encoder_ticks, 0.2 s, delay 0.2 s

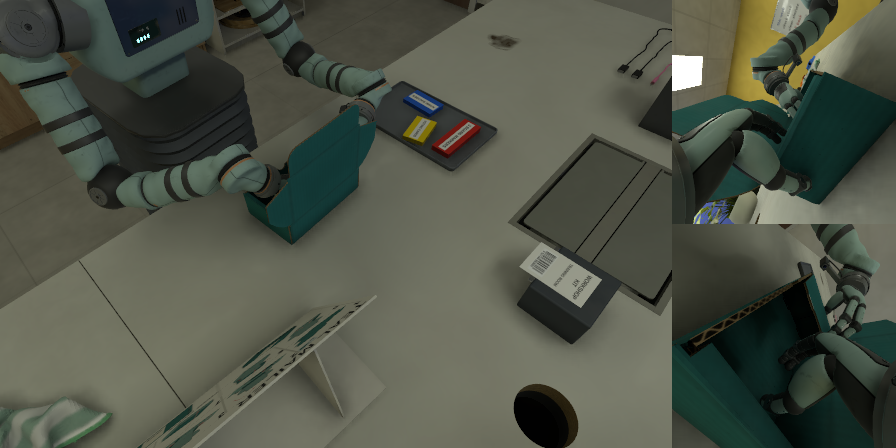R joints 33 13 -22 96 68 -88 -33, 500 -28 767, 34 1 -94, 3 100 2, 46, tips 12 10 104, 18 69 106, 4 68 105. L joints 25 17 -3 92 106 -83 -61, 510 96 808, 37 -51 -78, 3 84 -53, 60, tips 12 -4 105, 17 -77 105, 3 -75 105. Torso joints 207. Base. Camera 953 -413 1470, -41 45 -79, 76 65 -3
2428,2192,1792,3144,2818,1049,1669,46,12,10,104,18,69,106,4,68,105,2337,2239,2019,3094,3253,1104,1351,60,12,-4,105,17,-77,105,3,-75,105,207,0,0,2048

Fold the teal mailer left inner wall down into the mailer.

2430,2190,1784,3130,2806,1049,1665,50,12,10,104,23,77,106,4,69,105,2357,2262,1944,3173,3044,1103,1457,44,13,-14,104,17,-68,105,3,-70,105,207,0,0,2048
